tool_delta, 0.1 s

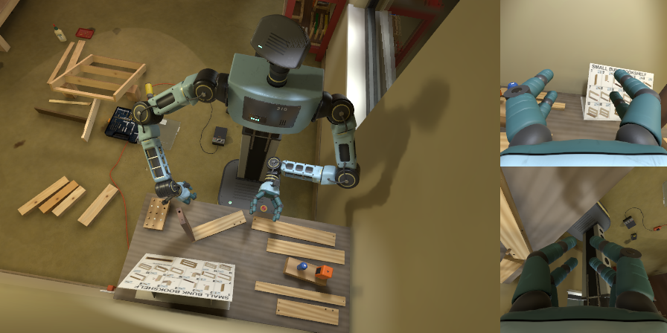R -182 1332 436, 30 93 22, -60 1 80, 18, tips 18 -17 131, 19 16 131, -19 17 131, -19 -17 131. L 151 1132 293, -22 -5 -97, -96 -19 23, 84, tips 19 50 131, 19 -50 131, -19 -50 131, -19 50 131. Base. Camera 1441, 7 91 40, 100 -8 0

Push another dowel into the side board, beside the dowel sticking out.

R555535476500500500500t500500500i500500500m500500500r500500500 L500500500500500500501t500501500i500500500m500500500r500501500 B500500500
